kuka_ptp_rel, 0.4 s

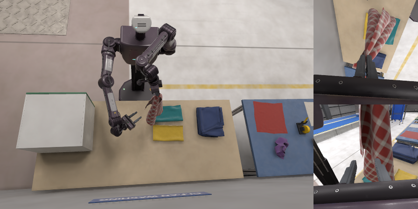R joints 89 7 -121 28 -24 108 44, 578 -17 1252, -62 74 -24, 77 64 1, 40. L joints 164 -10 -146 72 -81 68 47, 511 106 1532, 25 26 -93, -97 0 -26, 2. Torso joints 932. Base. Camera 987 -37 2686, -33 11 -94, 4 99 10

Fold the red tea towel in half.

R: PTP_REL {A1 -0.02, A2 -0.12, A3 0.09, A4 -0.17, A5 0.19, A6 0.02, A7 0.33}
L: PTP_REL {A1 -0.06, A2 0.17, A3 -0.04, A4 0.05, A5 0.07, A6 -0.11, A7 -0.01}
L: GRIP(0.0)
